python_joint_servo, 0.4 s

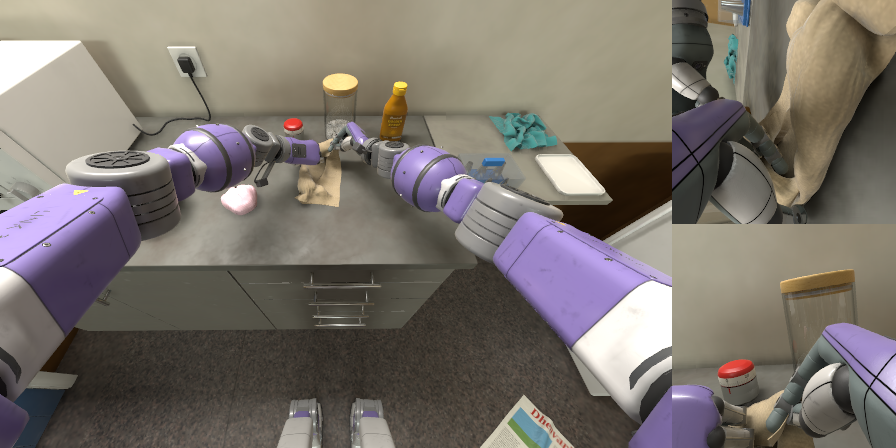R joints 68 11 -72 38 -22 8 128, 689 14 964, 28 73 -62, 94 -8 34, 0, tips 9 58 115, 21 31 113, 6 47 63, -10 43 56. L joints 79 17 -97 37 -32 23 49, 685 81 917, 71 1 -70, -1 100 -1, 20, tips 15 -23 124, 15 -72 125, 6 -44 73, -10 -40 65. Torso joints 526. Base. Head 0 54. Camera 93 0 1412, 58 0 -81, 0 -100 0
right.servo_j([1.194, 0.193, -1.248, 0.659, -0.378, 0.136, 2.239])
right.gripper.move(0.000)
right.move_thumb(0.009, 0.058, 0.115)
right.move_index(0.021, 0.031, 0.113)
right.move_middle(0.006, 0.047, 0.063)
right.move_ring(-0.010, 0.043, 0.056)
left.servo_j([1.379, 0.291, -1.687, 0.640, -0.564, 0.403, 0.852])
left.gripper.move(0.020)
left.move_thumb(0.015, -0.023, 0.124)
left.move_index(0.015, -0.072, 0.125)
left.move_middle(0.006, -0.044, 0.073)
left.move_ring(-0.010, -0.040, 0.065)
torso.move(0.526)
base.move(0.000, 0.000, 0.000)
head.move(-0.001, 0.950)

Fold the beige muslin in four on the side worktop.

right.move_thumb(0.017, 0.068, 0.110)
right.move_index(0.022, 0.028, 0.111)
right.move_middle(0.006, 0.044, 0.063)
right.move_ring(-0.010, 0.042, 0.056)
left.servo_j([1.380, 0.289, -1.685, 0.632, -0.563, 0.409, 0.849])
left.gripper.move(0.000)
left.move_thumb(0.016, -0.038, 0.121)
left.move_index(0.017, -0.057, 0.122)
left.move_middle(0.006, -0.043, 0.068)
left.move_ring(-0.010, -0.040, 0.061)
head.move(-0.001, 0.949)
